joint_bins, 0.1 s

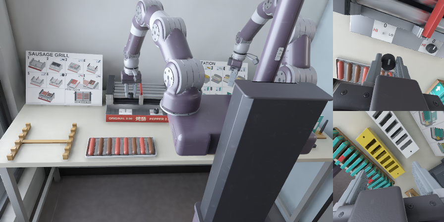R joints 0 32 20 89 0 39 -60, 494 -185 1101, 1 0 -100, 87 -50 1, 94. L joints 20 52 17 78 0 32 -13, 498 343 997, 1 0 -100, 11 -99 0, 29. Torso joints 886. Base. Camera -608 362 1610, 83 -16 -53, -13 -99 10

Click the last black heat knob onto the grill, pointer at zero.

128 128 128 128 128 128 128 255 129 141 125 115 127 131 121 51 128 128 128 128
